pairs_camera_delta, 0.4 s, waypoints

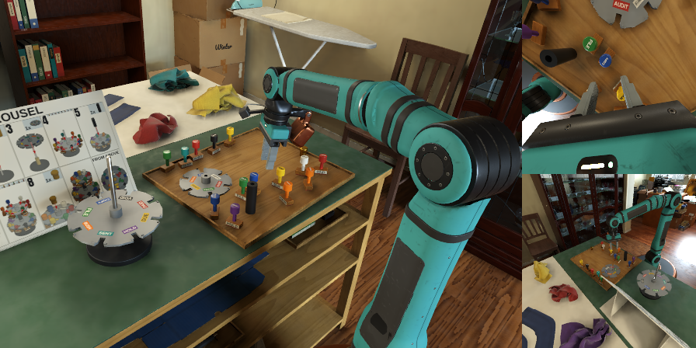R 18 -38 1181, -17 85 50, -25 -52 81, 42. Camera 1523, 7 -85 -53

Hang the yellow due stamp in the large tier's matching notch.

position x=+43 y=-10 z=+27 rotation rx=+1.0 ry=+6.7 rz=-2.2
